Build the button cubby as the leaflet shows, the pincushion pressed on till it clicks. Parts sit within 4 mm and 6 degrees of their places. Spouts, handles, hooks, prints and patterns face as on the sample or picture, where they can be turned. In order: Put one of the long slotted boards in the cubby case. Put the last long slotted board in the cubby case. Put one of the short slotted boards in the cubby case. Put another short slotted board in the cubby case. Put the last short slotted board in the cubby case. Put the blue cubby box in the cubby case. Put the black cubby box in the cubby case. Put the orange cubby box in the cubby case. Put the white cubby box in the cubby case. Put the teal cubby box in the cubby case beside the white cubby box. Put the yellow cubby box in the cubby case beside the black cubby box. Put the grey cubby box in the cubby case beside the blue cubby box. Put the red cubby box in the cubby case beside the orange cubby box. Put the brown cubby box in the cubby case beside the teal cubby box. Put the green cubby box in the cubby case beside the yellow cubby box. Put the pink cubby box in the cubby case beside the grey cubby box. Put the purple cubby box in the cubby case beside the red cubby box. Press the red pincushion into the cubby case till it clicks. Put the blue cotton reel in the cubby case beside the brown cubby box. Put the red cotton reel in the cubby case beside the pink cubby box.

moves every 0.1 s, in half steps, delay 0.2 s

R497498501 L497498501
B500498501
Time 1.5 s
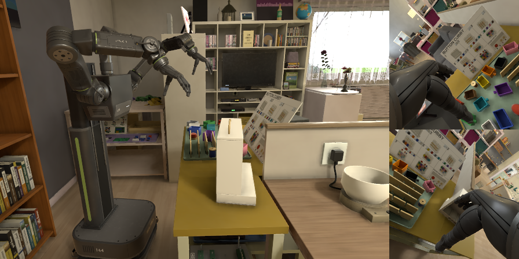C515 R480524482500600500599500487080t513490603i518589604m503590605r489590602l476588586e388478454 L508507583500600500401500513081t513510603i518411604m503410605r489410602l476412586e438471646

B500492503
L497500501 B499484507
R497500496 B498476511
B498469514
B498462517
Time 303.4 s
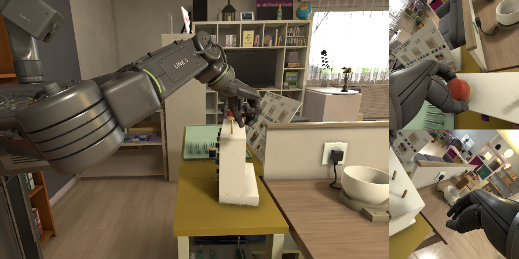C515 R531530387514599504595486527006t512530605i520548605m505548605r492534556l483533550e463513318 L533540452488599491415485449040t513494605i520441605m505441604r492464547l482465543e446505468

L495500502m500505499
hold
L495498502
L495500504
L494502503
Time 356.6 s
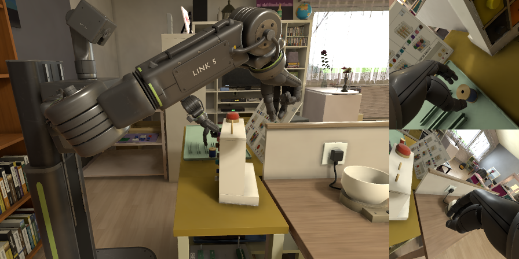C515 R544523373511599510572486568006t512530605i520548605m505548605r492534556l483533550e459515336 L518583497500600500401500516043t512489605i520433605m505433605r492466556l482468550e456516563

L498528499497500501500
L497536501
L499534502
L497528501
hold
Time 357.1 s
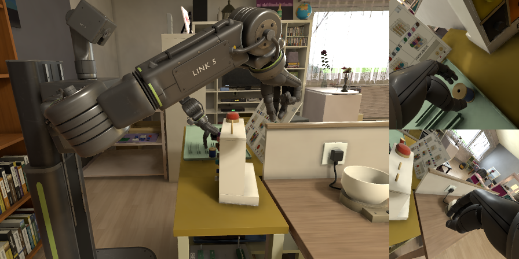C515 R544523373511599510572486568006t512530605i520548605m505548605r492534556l483533550e459515336 L518587497500600500401500516043t512489605i520433605m505433605r492466556l482468550e457518562

L497506501
hold
Lt500496500i500503500m500502500
Lt500494500i500505500m500505500
Li500505500
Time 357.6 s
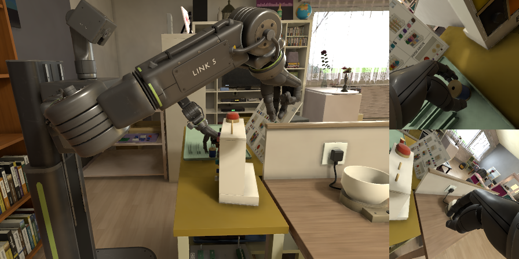C515 R544523373511599510572486568006t512530605i520548605m505548605r492534556l483533550e459515336 L518591497500600499401500516043t512488605i520433605m505433605r492466556l482468550e458521562

Lt500495500i500505500m500505500
Lt500495500i500505500m500505500
Li500505500m500505500
Lt500495500i500505500m500505500
Lt500499500m500502500
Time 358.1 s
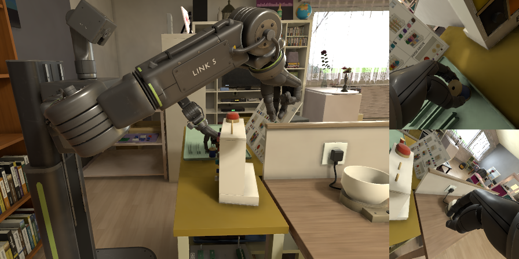C515 R544523373511599510572486568006t512530605i520548605m505548605r492534556l483533550e459515336 L518591497500600499401500516027t512481605i520441606m505441605r492466556l482468550e458521562

Lt501493498r500500499
Lt501487496i499504498m500504498r500500497l500499498
Lt502483495i499506498m500506498l501500498
Lt501485496i499508498
L498496499i499509498m500508497r500500498l501500498
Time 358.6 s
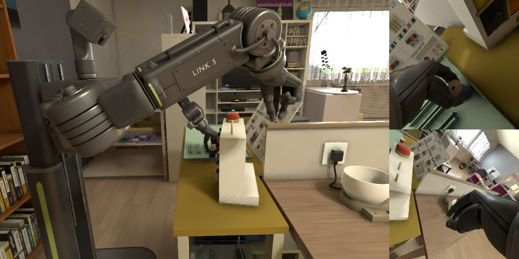C515 R544523373511599510572486568006t512530605i520548605m505548605r492534556l483533550e459515336 L518591497500600499401500516024t513478604i520442605m505441605r492466553l482467548e458521562

L498488499r500500498
L498476499r500500498l500500498e503482495
L496452491
L492432477m500507498r500500498l500500498
L487414457
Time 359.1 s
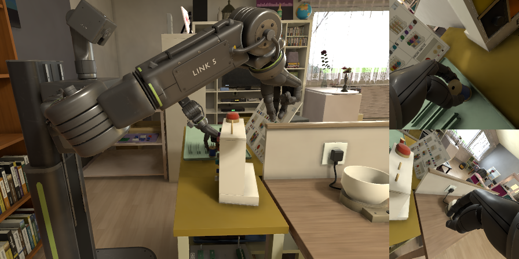C515 R544523373511599510572486568006t512530605i520548605m505548605r492534556l483533550e459515336 L518588496500600499401500516024t513479604i520442605m505442605r492466551l483467546e457518562

L482404440
L481400426r499499498l500499499e529444459
L480398419e532436449
L483400414e535436439
L485404410e534438432
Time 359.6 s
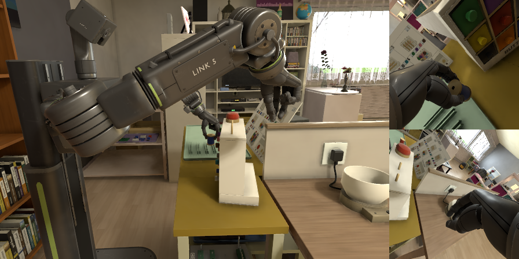C515 R544523373511599510572486568006t512530605i520548605m505548605r492534556l483533550e459515336 L515569485500600499401500516024t513478604i520442605m505442605r492466549l482467544e460510558

L491408407e534438425
L495410404500500500500r500499499l500499499e527426412
L501414401e522426405
L505418398e514426398
L512426393e510434392
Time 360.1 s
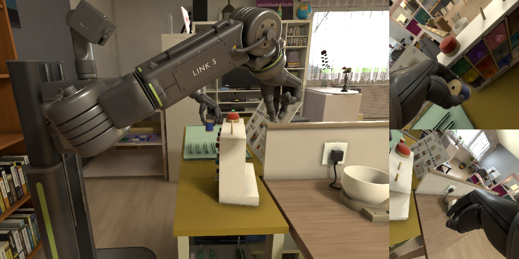C515 R544523373511599510572486568006t512530605i520548605m505548605r492534556l483533550e459515336 L513547462500600500401500516024t513478604i520442605m505442605r491465548l482465543e468491538

L518430391e512452389
L524438388e518472387
L531446387e519490385
L538456387e519502381
L542464388
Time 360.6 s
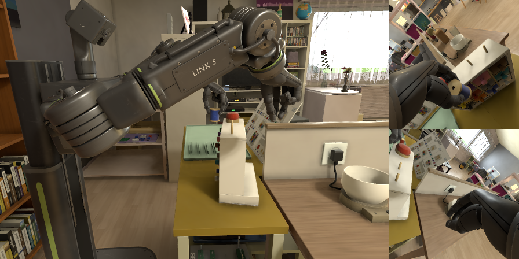C515 R544523373511599510572486568006t512530605i520548605m505548605r492534556l483533550e459515336 L517532437499600500401499516024t513478604i520442605m505442605r491465547l482465543e470481514

L542476397
L537488413
L527500442
L517506468
L508508489
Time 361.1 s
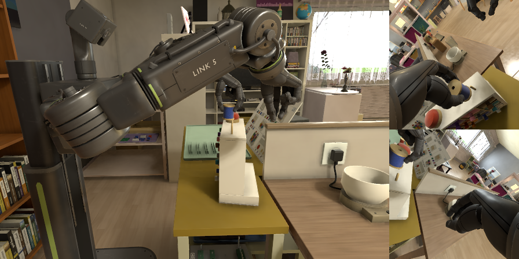C515 R544523373511599510572486568006t512530605i520548605m505548605r492534556l483533550e459515336 L525527416499600500401499516024t513478604i520442605m505442605r491465547l482465543e473484493

hold
hold
hold
L496498503
hold
L495502504499500497500e506508501
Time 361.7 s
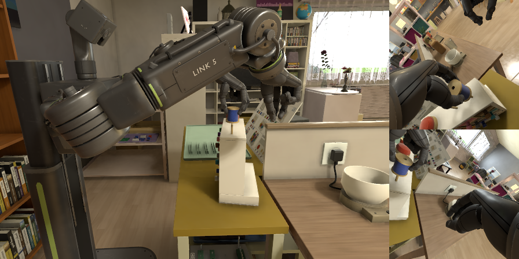C515 R544523373511599510572486568006t512530605i520548605m505548605r492534556l483533550e459515336 L527528413500600500401500516024t513478604i520442605m505442605r491465547l482465543e473487488

L494508503498500495500e510512507
L494512503e509516512
L496514503497500496500e511516506
L496514503e510518503
L496512503
L496512503
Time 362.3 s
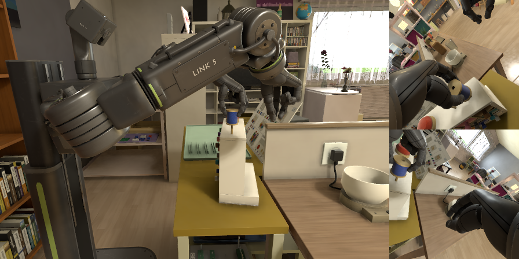C515 R544523373511599510572486568006t512530605i520548605m505548605r492534556l483533550e459515336 L527530414502600499401502516024t513478604i520442605m505442605r491465547l482465543e475488490

L496512503
L498512504
L499512502
L499512502
L497512501
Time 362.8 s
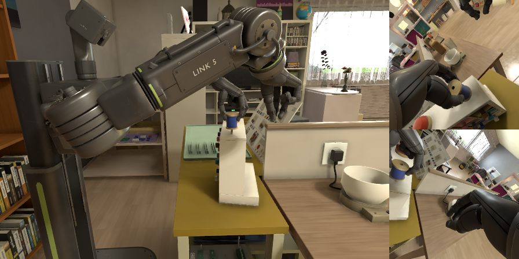C515 R544523373511599510572486568006t512530605i520548605m505548605r492534556l483533550e459515337 L527533414502600498401503516024t513478604i520442605m505442605r491465547l482465543e476490490

L496512503
L496514503
L496514503
L496512503
L498510504
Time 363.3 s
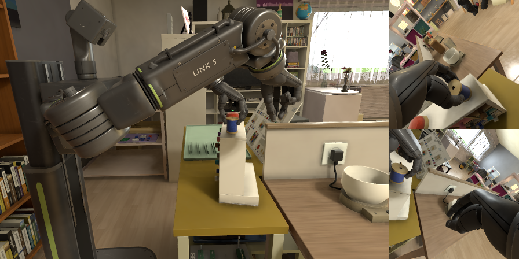C515 R544523373511599510572486568006t512530605i520548605m505548605r492534556l483533550e459515337 L527536414503600498401503516024t513478604i520442605m505442605r491465547l482465543e476492491

hold
L496498503
hold
L499498502
hold
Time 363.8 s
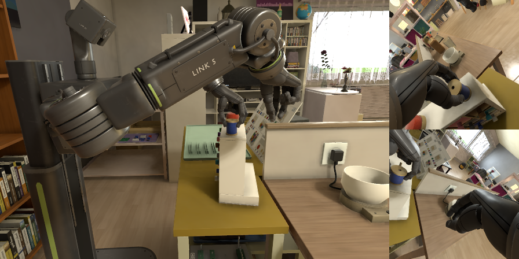C515 R544523373511599510572486568006t512530605i520548605m505548605r492534556l483533550e459515337 L527538414503600498401503516024t513478604i520442605m505442605r491465547l482465543e477492491

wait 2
Lt501492499i499505499m500505499
Lt500499500i500501500m500501500
Lt500501500i500499500m500499500
Lt500501500i500498500m500498500
Lt500501500i500498500m500498500
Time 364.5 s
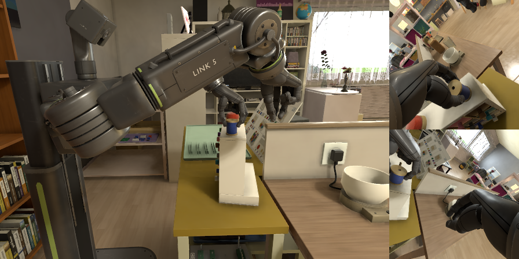C515 R544523373511599510572486568006t512530605i520548605m505548605r492534556l483533550e459515337 L527538414502600498401503516026t513480605i520442606m505441605r491465547l482465543e477492491

Lt500502500i500497500m500497500
Lt500507500i500493500m500493500r500500501l500500501
Lm500494500r500502503l500501503
Lr500501505l501502504
Lr500501503l501501504
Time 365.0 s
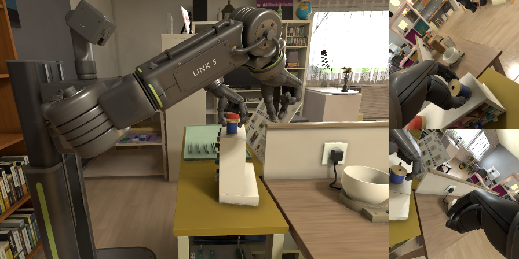C515 R544523373511599510572486568006t512530605i520548605m505548605r492534556l483533550e459515337 L527538414502600498401503516036t512484605i520436606m505436605r491465548l482465543e477492491

Lr500500502l500500503
Lr500500502l500500502
hold
Lr500500502l500500501
Lr500500502l500500501
L496496503
L496494503
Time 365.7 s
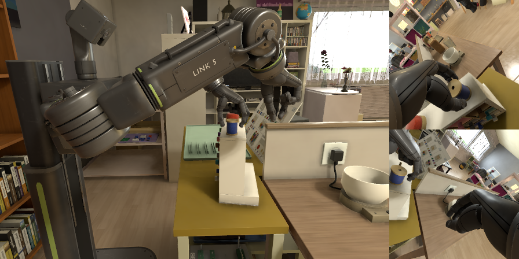C515 R544523373511599510572486568006t512530605i520548605m505548605r492534556l483533550e459515337 L527538414502600498401503516042t512488605i520433606m505433605r492466554l482467549e477492491

L496484503r500500501
L498474508l501500501
L501464523
L504462548t500501500
L508470582e492470566
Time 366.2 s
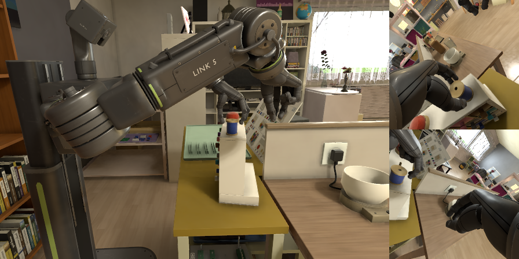C515 R544523373511599510572486568006t512530605i520548605m505548605r492534556l483533550e459515337 L527535414503600498401503516042t512488605i520433606m505433605r492466555l482467550e476492491

L512482609e487468588
L513492627e485478603
L513498632e487496609
L514500635501500503500e487508609
L515502633e483512604
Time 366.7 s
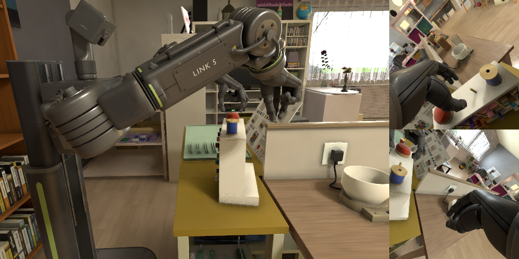C515 R544523373511599510572486568006t512530605i520548605m505548605r492534556l483533550e459515337 L530530434503600498401503516043t512488605i520433606m505433605r492466556l482467550e474486507

L515506633
L515512633
L515518633502500501500
L516524631e470532586
L516526631e465532581
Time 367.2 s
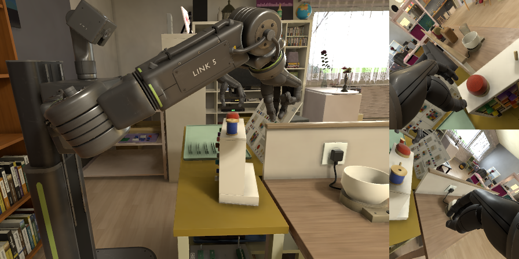C515 R544523373511599510572486568006t512530605i520548605m505548605r492534556l483533550e459515336 L534532463502600498401502516043t512488605i520433606m505433605r492466556l482467550e470489531

L514526630e466540577
L514528630
L514532630502498501500
L515536628
L514542626
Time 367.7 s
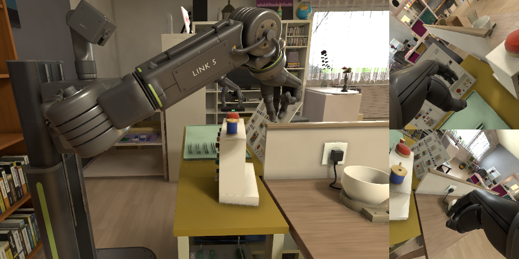C515 R544523373511599510572486568006t512530605i520548605m505548605r492534556l483533550e459515336 L538539495501600498401502516043t512488605i520433606m505433605r492466556l482467550e460499553

L512546625502500501500e465538545
L512548625e468536538
L513548623e471534532
L513550623e477534526
L514550621
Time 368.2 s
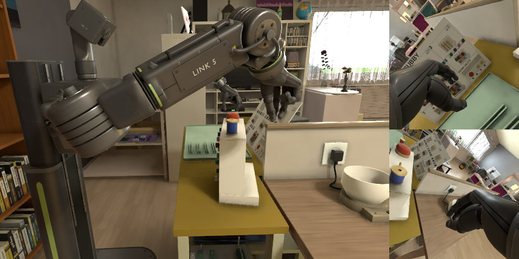C515 R544523373511599510572486568006t512530605i520548605m505548605r492534556l483533550e459515336 L541548520500600499401501516043t512488605i520433606m505433605r492466556l482467550e454506562

L514554621
L513558619
L513562616
L514566614
L512566613502500501500
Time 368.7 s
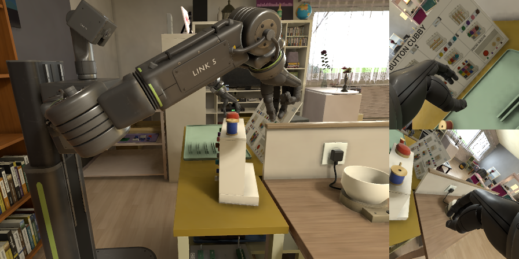C515 R544523373511599510572486568006t512530605i520548605m505548605r492534556l483533550e459515336 L545560547500600499401501516043t512488605i520433606m505433605r492466556l482467550e449514567

L513568611e524536485
L513566611e535540478
L513564607e550544466
L512558595e558546452
L509546573
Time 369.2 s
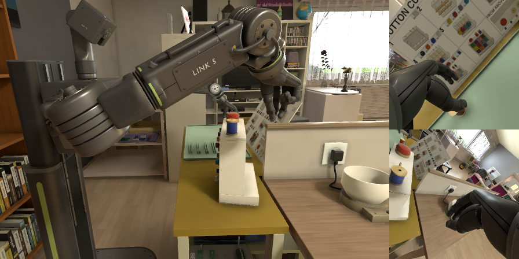C515 R544523373511599509572486568006t512530605i520548605m505548605r492534556l483533550e459515336 L549575572500600499401500516043t512488605i520433606m505433605r492466556l482467550e452523566

L505530546
L500514521
hold
hold
hold
